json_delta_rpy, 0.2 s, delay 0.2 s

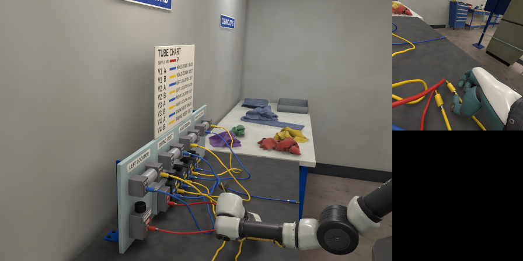R 493 -407 853, 27 -35 -90, -79 -61 0, 10, tips 17 29 107, 18 65 108, 7 44 74, -10 40 66, -22 39 59. Base. Camera 275 652 1510, 35 -90 -26, -93 -37 3

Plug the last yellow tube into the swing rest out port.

{"arm": {"position": {"x": 0.4, "y": 0.0, "z": -1.2}}}
